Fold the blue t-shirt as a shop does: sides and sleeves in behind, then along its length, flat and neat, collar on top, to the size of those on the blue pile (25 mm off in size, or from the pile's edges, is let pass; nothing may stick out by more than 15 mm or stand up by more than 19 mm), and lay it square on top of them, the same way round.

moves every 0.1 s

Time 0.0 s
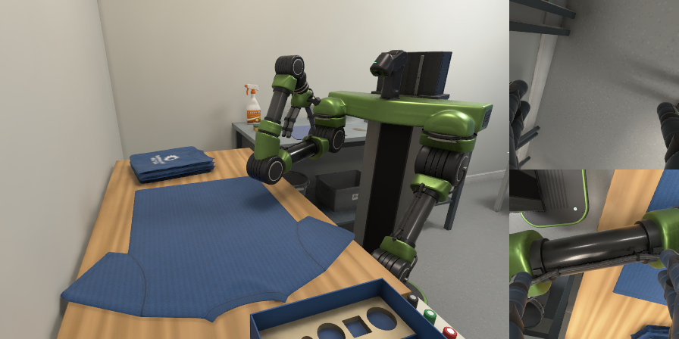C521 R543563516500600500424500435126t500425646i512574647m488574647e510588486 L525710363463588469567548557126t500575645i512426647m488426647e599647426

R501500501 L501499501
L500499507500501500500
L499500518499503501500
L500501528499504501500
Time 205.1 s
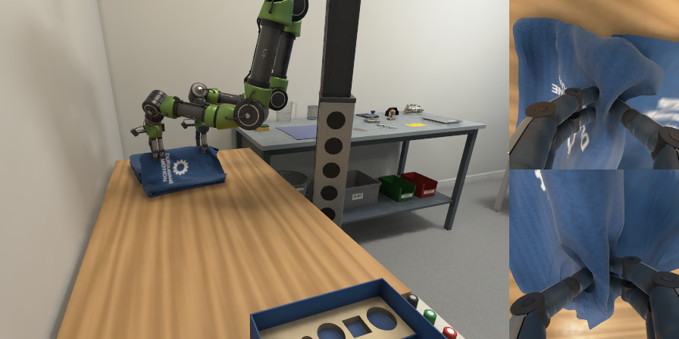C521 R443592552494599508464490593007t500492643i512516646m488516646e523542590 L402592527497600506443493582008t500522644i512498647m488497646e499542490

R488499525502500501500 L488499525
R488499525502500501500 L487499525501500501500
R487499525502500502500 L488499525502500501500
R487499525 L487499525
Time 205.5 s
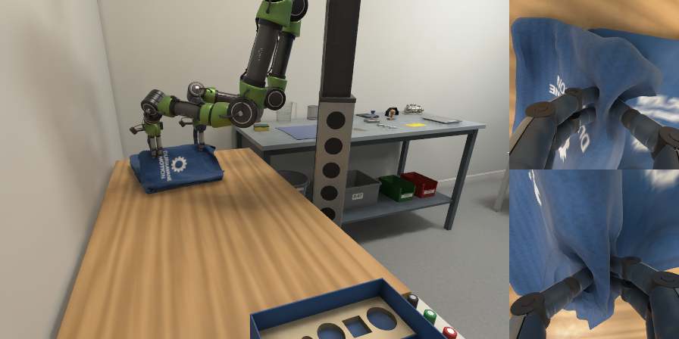C521 R439592560493599510464488592007t500492643i512516646m488516646e521542590 L397592535496600507443492582008t500522644i512498647m488497646e494540493

R488500525502500502500 L488499525501500502500
R489500524 L488499524
R489500523 L489500523501500502500
R489500522502501501500 L490500522
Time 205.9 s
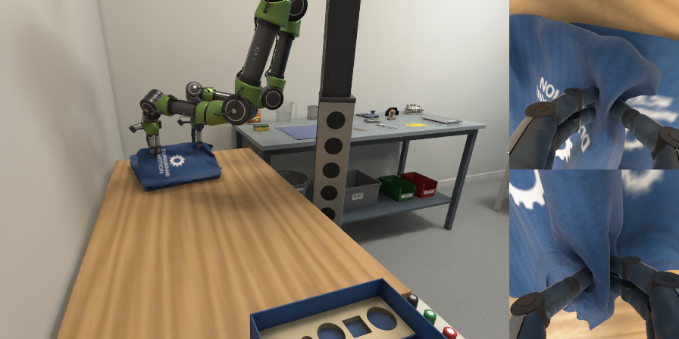C521 R435592567492599511464487592007t500492643i512516646m488516646e519542591 L393592542494600508443491582008t500522644i512498647m488497646e489539496

R490501521 L490501521
R491502519 L491501519501500501500
R492502517501500501500 L492501517
R493501515 L493501514501499501500
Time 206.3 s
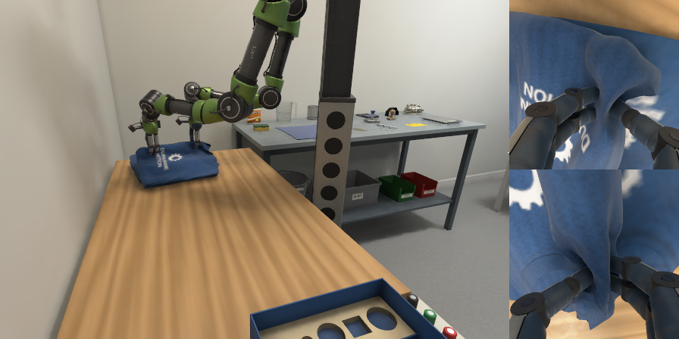C521 R432593573491599512465485592007t500492643i512516646m488516646e517541592 L390593548494599508443490582008t500522644i512498647m488497646e485537498

R495501512501500501500 L495501512
R497500508 L497500508
hold
hold
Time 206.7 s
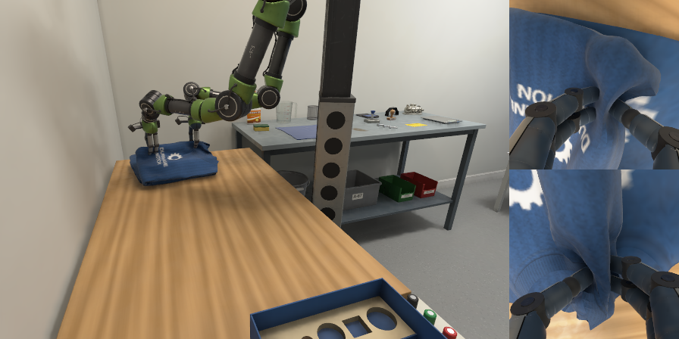C521 R431593576490599513465484592007t500492643i512516646m488516646e516541593 L389593551493599509443489581008t500522644i512498647m488497646e484536500

hold
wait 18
R499500502 L499499503
R498500505 L498499505
R496499508501500501500 L496499508501501501500
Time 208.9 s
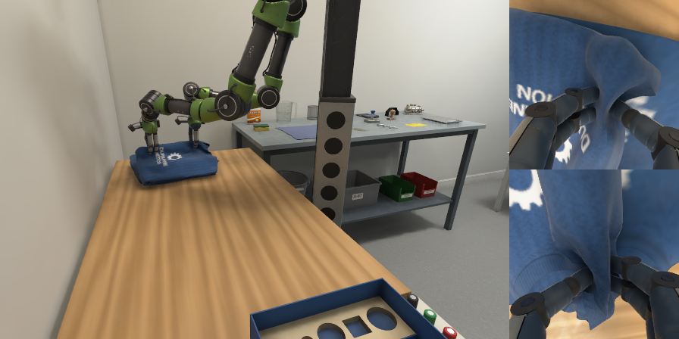C521 R430593576490599513465484592007t500492643i512516646m488516646e516541593 L388593551493599509443489581008t500522644i512498647m488497646e483536500

R495499510 L495499510
R494499512 L494499512
R494499514501500500500 L493499514502500501500
R493499515502500500500 L493499515
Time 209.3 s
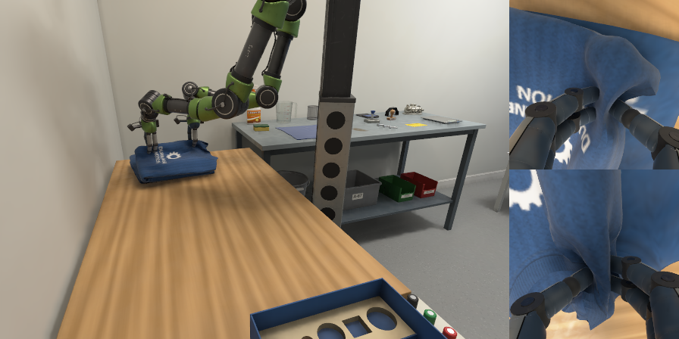C521 R428593580490598514465483592007t500492643i512516646m488516646e514540593 L387593555493599510443488582008t500522644i512498647m488497646e481535502

R493500516 L492499516
R492500516502500501500 L492500516502501501500
R492500516m500484493 L492500516
R492501516502500501500 L492500515502501501500
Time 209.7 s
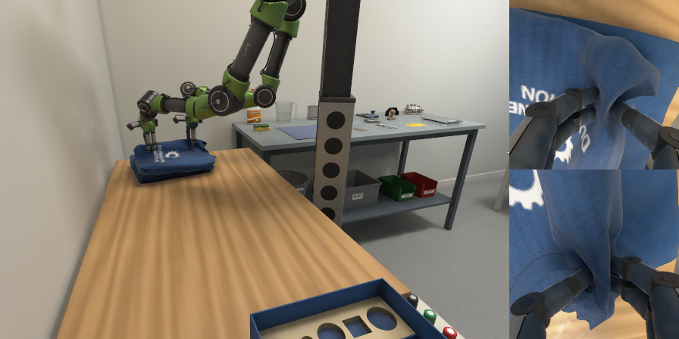C521 R425593585489598516465481592007t500492643i512516646m488516646e512540594 L383593560492599511444486582008t500522644i512498647m488497646e477533504

R492501515 L493501515
R493502514 L493501514
R494502512501500501500 L494502512502500501500
R495503510 L495502510
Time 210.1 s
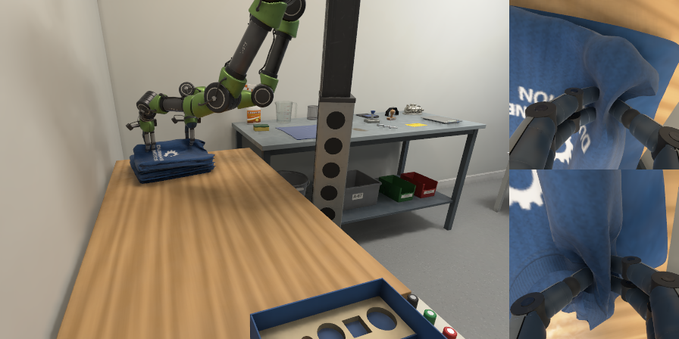C521 R423594589489598517465480591007t500492643i512516646m488516646e510539595 L381594564492599513444485582008t500522644i512498647m488497646e474530507

R496502508501500501500 L496502508
R498501506 L498501506
R499500503501500500500
hold
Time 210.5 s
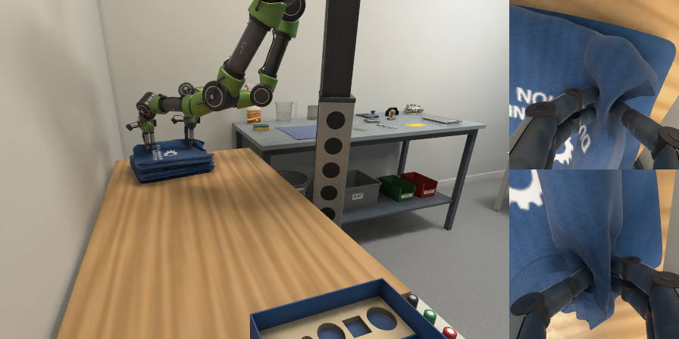C521 R422595591488598518465479591007t500492643i512516646m488516646e509539595 L380595566491599514444484581008t500522644i512498647m488497646e472529508

R501500500
hold
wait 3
R500499502 L500499501500501500500
R499499504 L499500503
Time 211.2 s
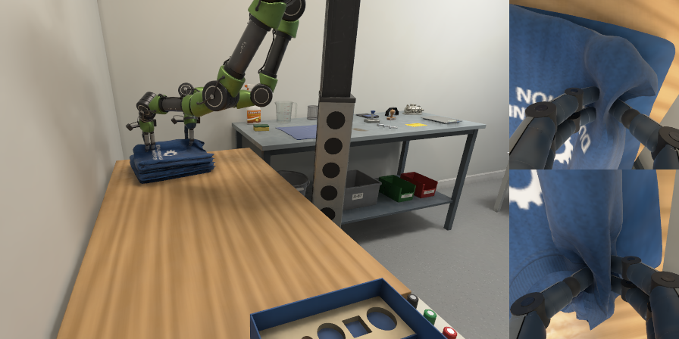C521 R422595591488598518465479591007t500492643i512516646m488516646e509539595 L380594566491599514444484582008t500522644i512498647m488497646e472529508

R497500506500499500500 L498500505
R497501507 L497501507501501500500
R497503507500498500500 L497503507
R497504507 L497504507501502500500
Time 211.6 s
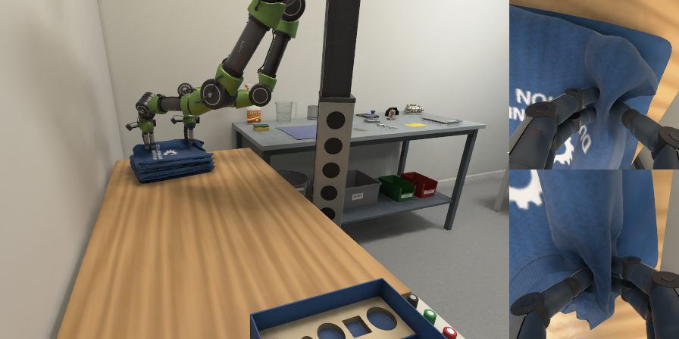C521 R421596593488598518464479591007t500492643i512516646m488516646e507538596 L379595568492599514445484582008t500522644i512498647m488497646e470528509

R497506505501498500500 L498506506
R498508504501498500500 L498508504501502500500
R499509502 L499509502
R501509501500498500500 L500509501501501500500
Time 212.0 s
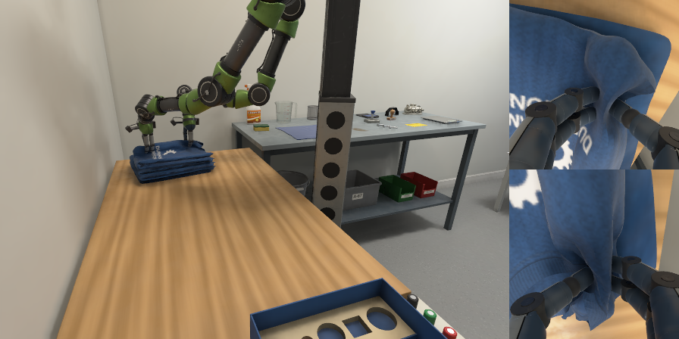C521 R420598595488598518462479590007t500493643i512516646m488516646e506538596 L378597570492599515447483583008t500522644i512498647m488497646e468526510

R501508500 L501508500501501500500
R501507500 L501507500
R501505500 L501505499
hold
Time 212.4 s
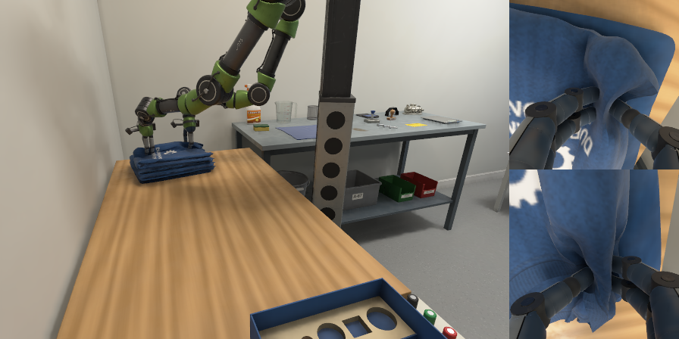C521 R419600595488598518461479590007t500493643i512517646m488516646e506538596 L378600570492598516447483583008t500522644i512498647m488497646e467525511

R501502500
hold
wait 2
R501499500 L502499499
R501496500 L502496499
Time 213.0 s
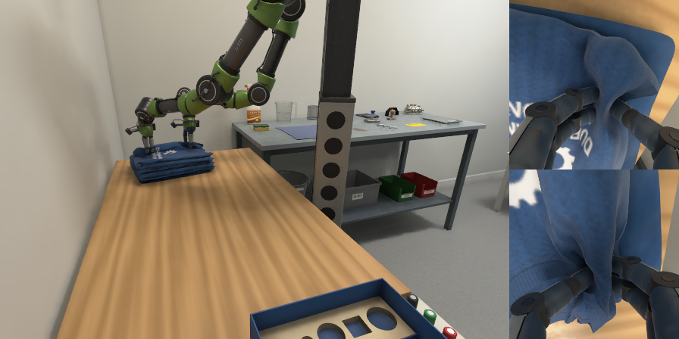C521 R419600595488598518461479590007t500493643i512517646m488516646e506538596 L378599570492598516447483583008t500522644i512498647m488497646e467525511

R501494500 L502494499
R501493500 L501492500
R501494499
hold
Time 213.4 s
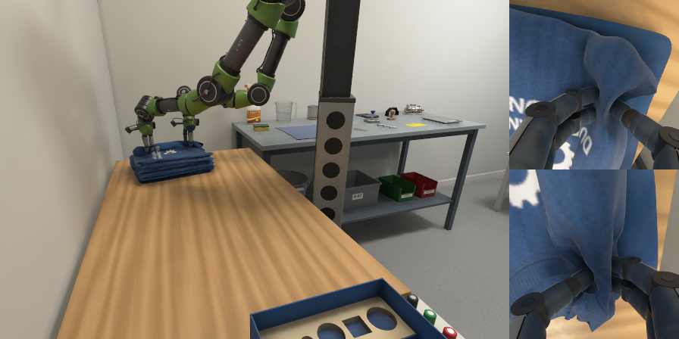C521 R419598595488598518461479590006t500493643i512517646m488516646e506538596 L378598570493598516447483583008t500522644i512498647m488497646e467526510

hold
hold
R501499500
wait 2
Lt500519502
Lt500523503
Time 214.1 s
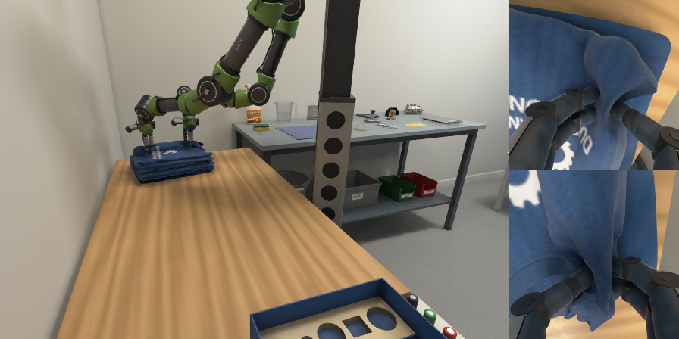C521 R420598595488598518461479590006t500493643i512517646m488516646e506538596 L378598570493598516447483583009t500526645i512500646m488499645e467526510

Lt500523502
Lt500519500
Lt500516500
Lt500513500i500501499
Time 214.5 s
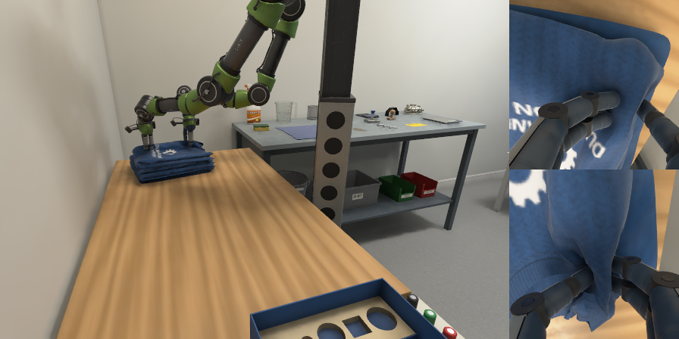C521 R420598595488598518461479590006t500493643i512517646m488516646e506538596 L378598570493598516447483583024t500554647i512515638m488511639e467526510

Lt500510500
Lt500510499
Lt500510498
Lt500508498
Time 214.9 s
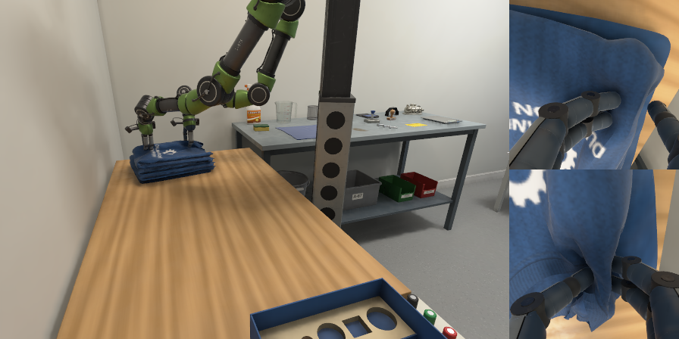C521 R420598595488598518461479590006t500493643i512517646m488516646e506538596 L378598570493598516447483583037t500567646i512516637m488512639e467526510

Lt500505499
hold
hold
hold
Rt500516493i500511501m500510501
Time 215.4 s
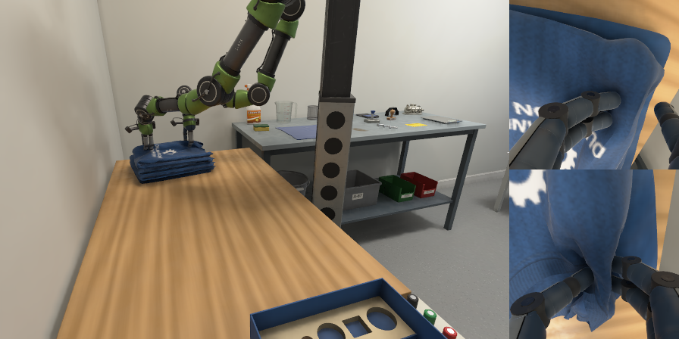C521 R419598595488598518461479590007t500493643i512517646m488516646e506538596 L378598570493598516447483583042t500572645i512516637m488512639e467526510

Ri500516503m500516503
Ri500516503m500516503
Ri500516501m500516501
Rt500503498i500516500m500517500
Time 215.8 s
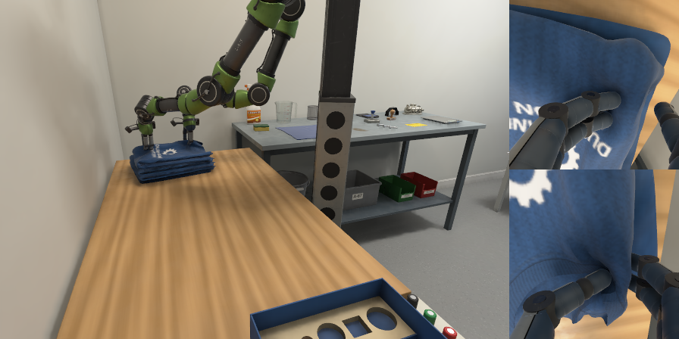C521 R419598595488598518461479590013t500508636i512538649m488537649e506538596 L378598570493598516447483583041t500572645i512516637m488512638e467526510

Ri500517500m500517500
Ri500517499m500517499
Ri500517498m500517498
Ri500514497m500515497
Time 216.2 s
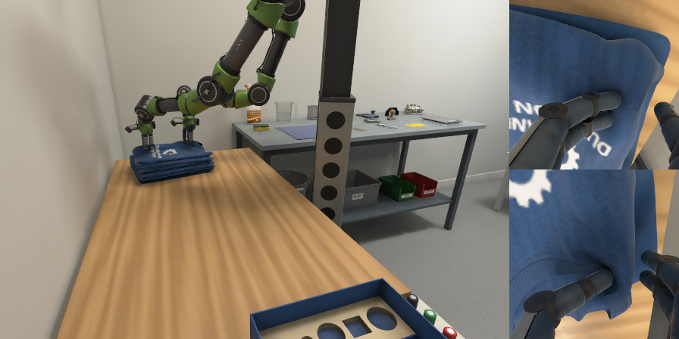C521 R419598595488598518461479590033t500508636i512558648m488558648e506538596 L378598570493598516447483583041t500572645i512516637m488512638e467526510

Ri500511498m500512498
Ri500507499
hold
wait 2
R502496498 L502495497
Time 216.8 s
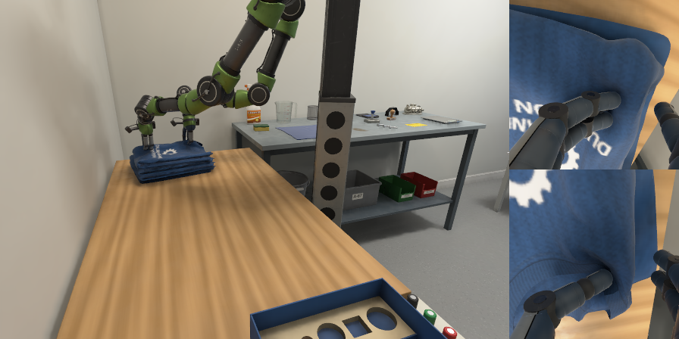C521 R420598595488598518461479590042t500508636i512567647m488567647e506538596 L378598570493598516447483583041t500572645i512516637m488512638e467526510

R503491496501500501500 L503491495
R504486495 L504486495
R503482496501500502500 L503483496
R502479497501500502500 L503480498
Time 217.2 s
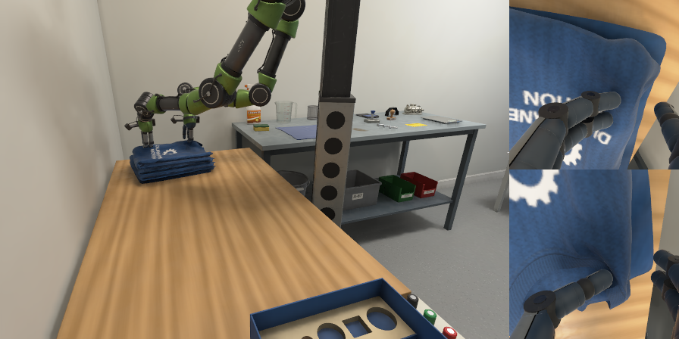C521 R420595594487597519461478589042t500508636i512567647m488567647e507538596 L378594569492598516447483583041t500572645i512516637m488512638e469527509

R501478499501500503500 L501479499
R501480500 L501480501
R501483501501500502500 L500483501
R501488501 L501488501
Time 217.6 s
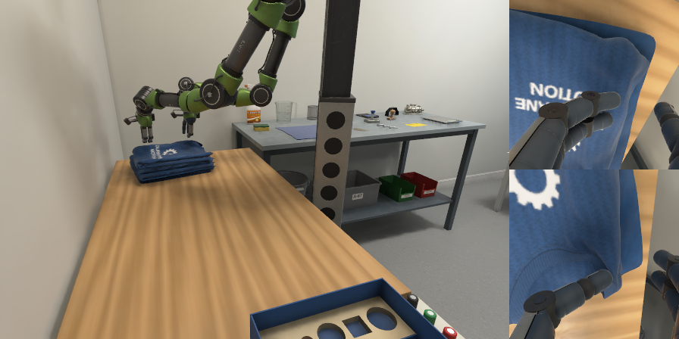C521 R420588594484597519462476589042t500508636i512567647m488567647e508539596 L378588569492598516447483583041t500572645i512516637m488512638e470528509

hold
hold
hold
hold
R498499505500501500500t500484506i500496500m500497500 L498499505t500495500i500482507m500482506
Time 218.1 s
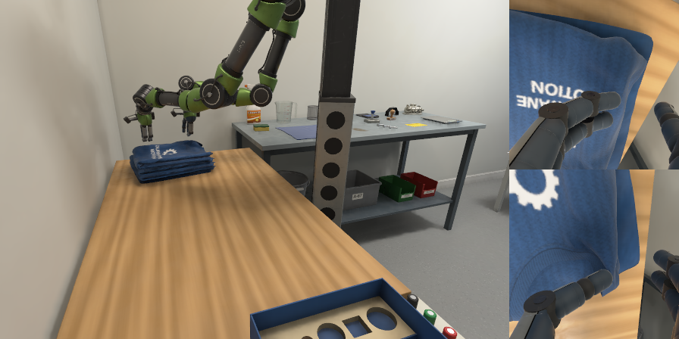C521 R420587594484597520462475589042t500508636i512567647m488567647e508539596 L378587569493598516447483583041t500572645i512516637m488512638e470528509

R495499510500502501500t500462510i500488500m500489500 L495498511499500500500t500488500i500456509m500460508
R492498515i500488500m500489500 L492498516t500488500i500460508
R491498517500502501500i500489500m500489500 L492498517498500501500t500488500m500475503
R491498517500502501500i500488500m500489500 L492498518t500488500
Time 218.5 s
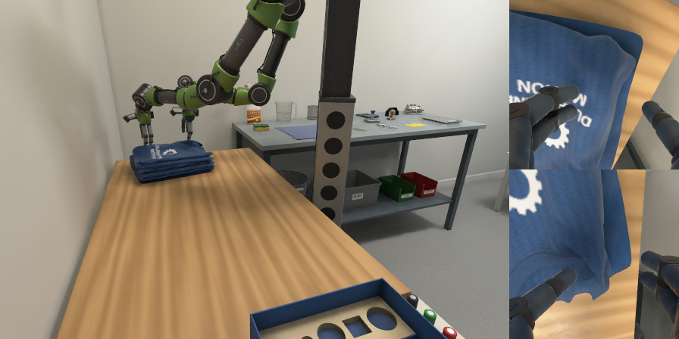C521 R418587599484597520464475590065t500472646i512554647m488554647e507538597 L376587574492599514447484583066t500557646i512475646m488474646e467525512

R492499517499502501500i500488500m500489500 L492498518t500488500i500496500
R492499517499502501500i500488500m500489500 L492498518499500501500t500488500
R492498517499502501500i500488500m500489500 L492498517499500501500t500488500
R491498517500502501500i500488500m500489500 L492498517499500501500t500488500
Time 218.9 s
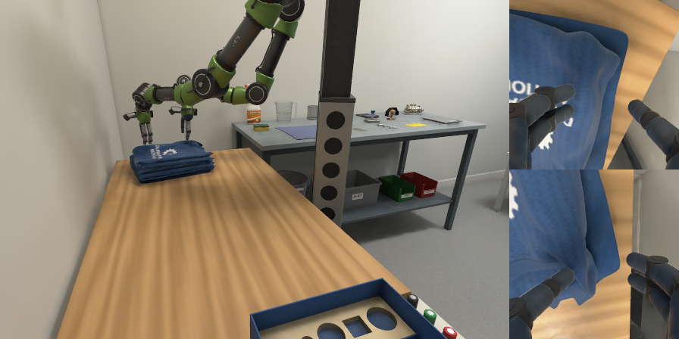C521 R415587603483597519466476591054t500471646i512541647m488542647e504537599 L373587579492599513448484584055t500544646i512472646m488472646e463520516

R491498517500502501500i500488500m500488500 L492498518499500501500t500488500
R491499517500502501500t500501500i500499500m500497500 L492498518499500501500t500492500
R492499516500502501500t500506498i500497499m500497499 L493497517499500501500t500496499i500504499m500504499
R494498512t500500499i500496500m500496500 L495497512t500497500i500499500m500500501
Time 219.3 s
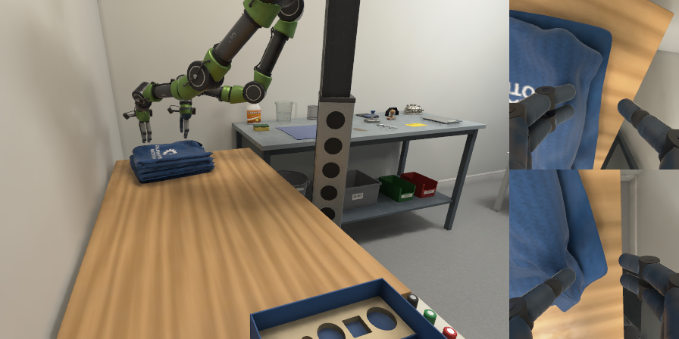C521 R412587609483597519468476592042t500474645i512532646m488534647e501536601 L370586585491599512448485584042t500533645i512474646m488474646e458514521

R497498507500501501500t500502499i500496499m500496499 Lt500496499i500502500m500503500
R500499502t500505499i500494499m500493499 Lt500490498i500505499m500505499
Rt500498501i500498500m500497500 Lt500499500i500500501m500500499
Rt500500501i500498500m500498500 Lt500501501i500497501m500497501
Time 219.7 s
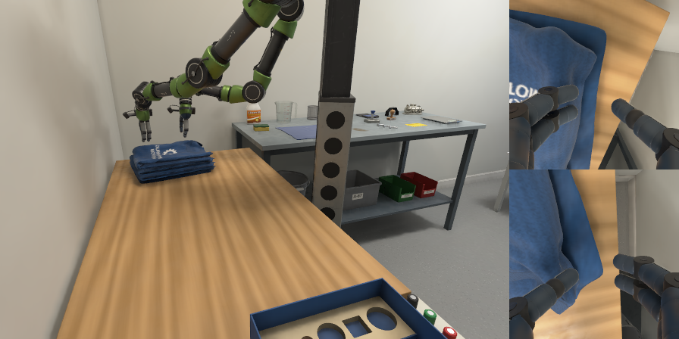C521 R411587611482597519469476592036t500474645i512528646m488528646e501536601 L369586586491599512448485584035t500527645i512475646m488476646e457512522

R501499499t500495501i500501501 Lt500503501i500496501m500496501
hold
Lm500499500
hold
L502499498
hold
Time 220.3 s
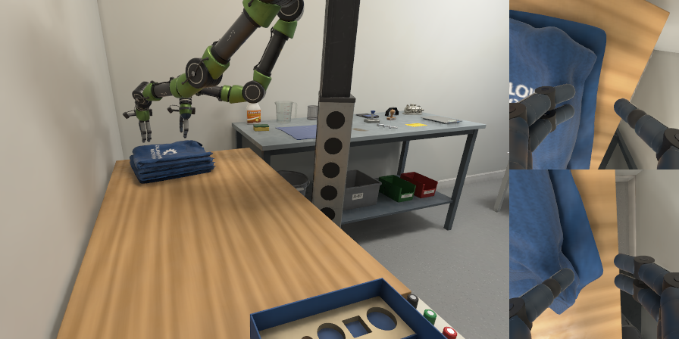C521 R411587611482597519469476592040t500471645i512529647m488528646e501536601 L369586586491599512448485584040t500529645i512472647m488472647e457512522

hold
L501498498
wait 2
R499499501499502500500
R497498503498504500500
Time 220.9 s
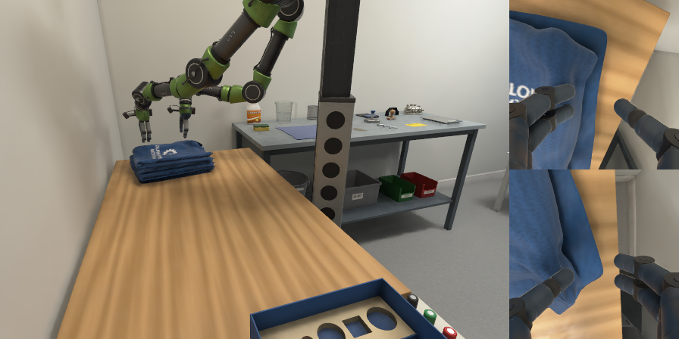C521 R411587611483597519470476592041t500471645i512529647m488528646e501536601 L369586586491599512448485584040t500529645i512472647m488472647e457512522

R495498505496507499500
R494498505495509499500
R493499506495510498500
R492500506494512498500
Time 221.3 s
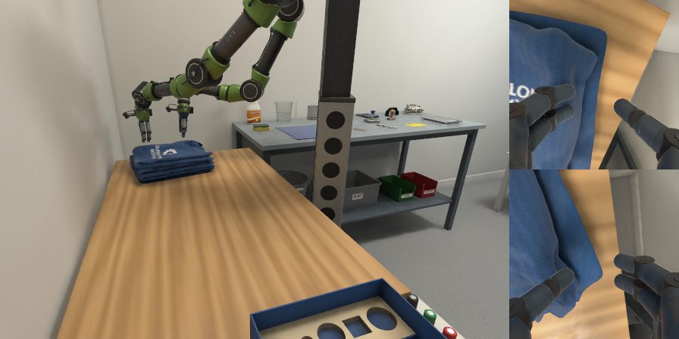C521 R409586612486598516478481596041t500471645i512529647m488528646e498534603 L369586586491599512448485584040t500529645i512472647m488472647e457512522

R492501506493513497500
R492501506492514497500 L502499499
R492502505492515496500
R492502505491516496500
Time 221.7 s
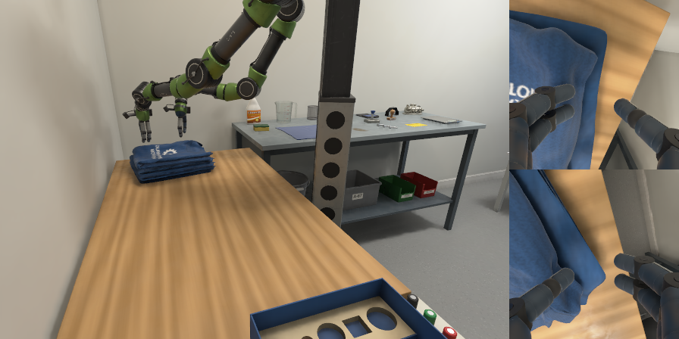C521 R406587614492599510492490599041t500471645i512529647m488528646e494532605 L369586586491599512448485584040t500529645i512472647m488472647e457512522

R492502505491517496500
R492503505490518495500
R492503504490519495500
R493504504490519494500
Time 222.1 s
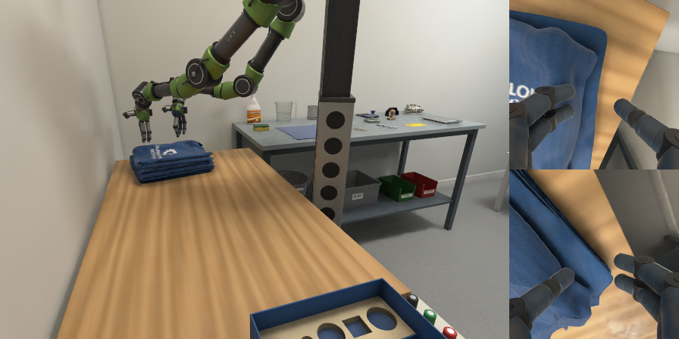C521 R403588616498600500511500599041t500471645i512529647m488528646e490529608 L369586586491599512448485584040t500529645i512472647m488472647e457512522

R493504504489520494500
R493504503489520494500
R493503502489520494500
R494503502489520494500
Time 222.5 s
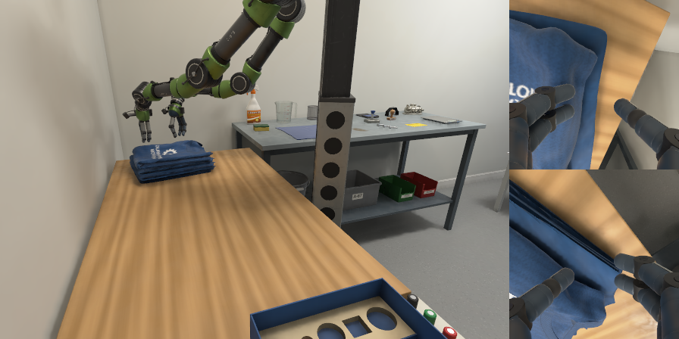C521 R401590617504599488532510594041t500471645i512529647m488528646e487527612 L369586586491599512448485584040t500529645i512472647m488472647e457512522

R494503501488520493500
R494502502488520493500
R495502501488520493500
R495502501489519493500
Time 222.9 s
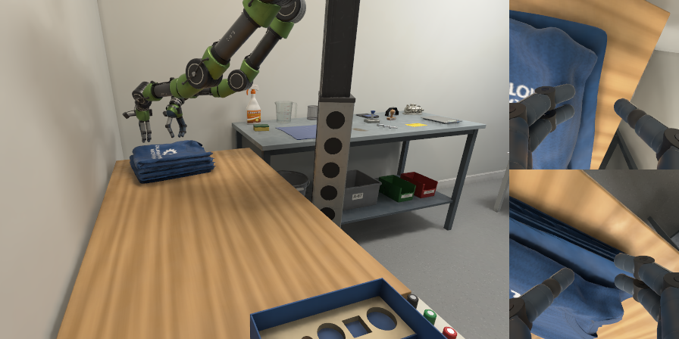C521 R399591617507597476550517585041t500471645i512529647m488528646e484524615 L369586586491599512448485584040t500529645i512472647m488472647e457512522

R495503500489518493500
R495503500490517493500
R496502500490516494500
R496502499491516494500
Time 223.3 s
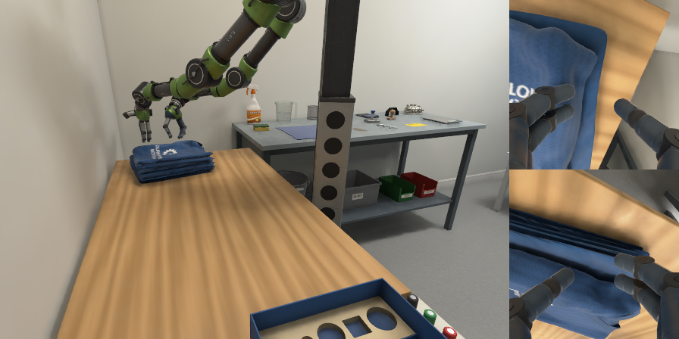C521 R397592617509592462568522570041t500471645i512529647m488528646e482521618 L369586586491599512448485584040t500529645i512472647m488472647e457512522

R497503499491515494500
R498503499492513495500
R498503498493511496500
R499503497494509496500
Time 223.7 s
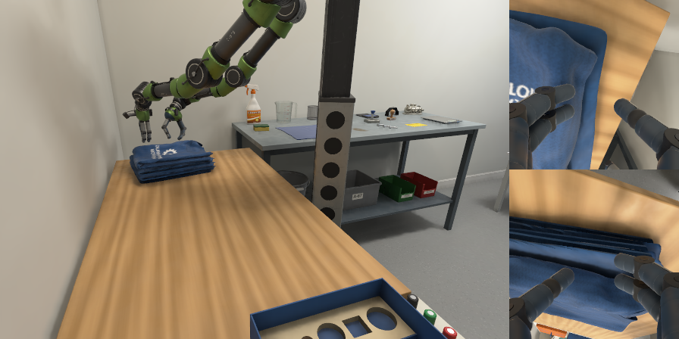C521 R396593617508588453578523558041t500471645i512529647m488528646e481520620 L369586586491599512448485584040t500529645i512472647m488472647e457512522

R500502497496507497500
hold
hold
hold
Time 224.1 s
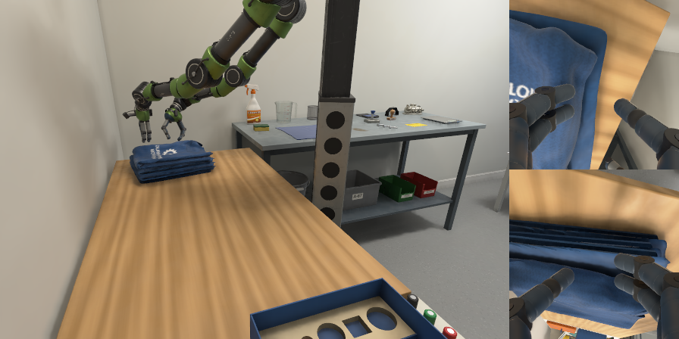C521 R396594616508586450581523553041t500471645i512529647m488528646e480519620 L369586586491599512448485584040t500529645i512472647m488472647e457512522

hold
hold
hold
R502498498
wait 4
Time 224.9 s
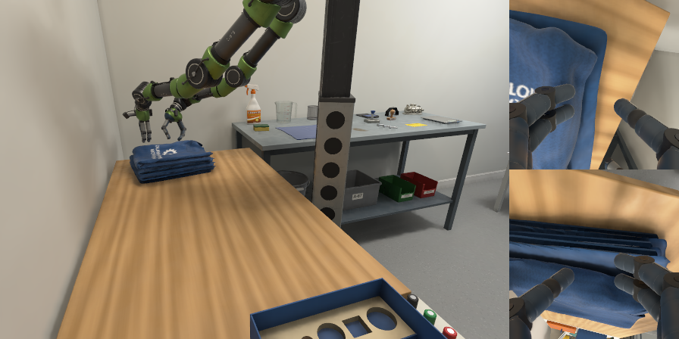C521 R396594616508586450581523553041t500471645i512529647m488528646e481519620 L369586586491599512448485584040t500529645i512472647m488472647e457512522

R506498502499502502500
R512497507498505504500
R518497512498507505500
R523496515497509506500
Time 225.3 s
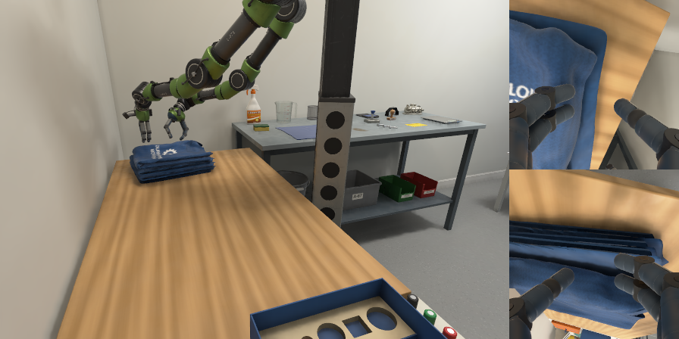C521 R399593619503586449583527549041t500471645i512529647m488528646e486524620 L369586586491599512448485584040t500529645i512472647m488472647e457512522

R527496516497510506500
R530496517497511506500
R533497517497512507500
R535497516496512507500
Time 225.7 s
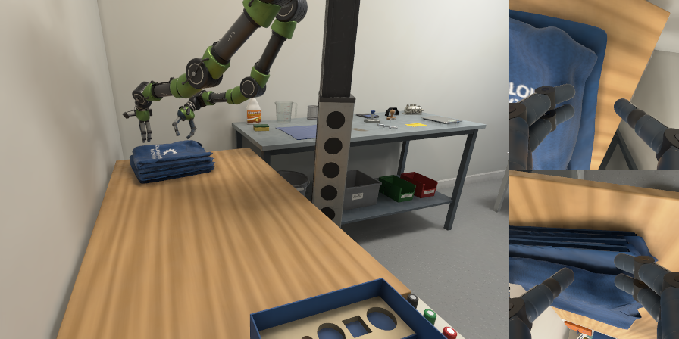C521 R407593624490584446586534538041t500471645i512529647m488528646e499532618 L369586586491599512448485584040t500529645i512472647m488472647e457512522

R537498514496512508500
R538499511496512508500
R539500508496513508500
R539501504496513508500
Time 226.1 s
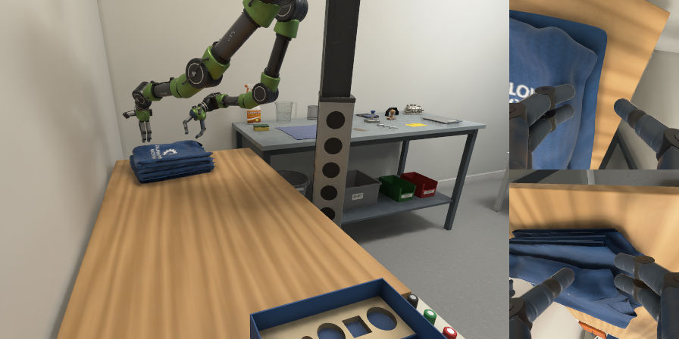C521 R419592628476580445587543525041t500471645i512529647m488528646e514539613 L369586586491599512448485584040t500529645i512472647m488472647e457512522

R538501500496513508500
R537501496496513508500
R535502492496513507500
R533502488496512507500
